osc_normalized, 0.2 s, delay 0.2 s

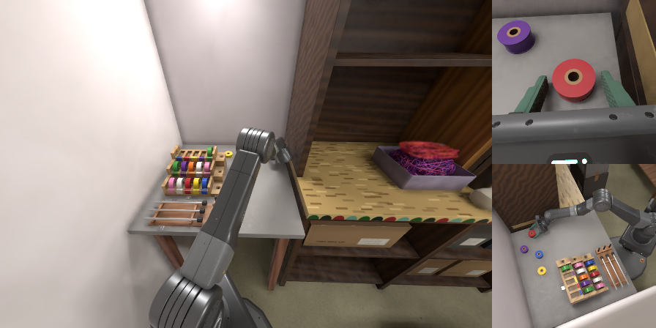R 529 -702 12, 70 -42 -58, -52 -86 -1, 73. Base. Camera -97 -53 618, 66 -45 -60, -56 -83 0

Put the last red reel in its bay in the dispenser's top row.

[0.000, 0.000, 0.000, 0.001, 0.000, 0.007, 0.06, 0.000, 0.000, 0.000]
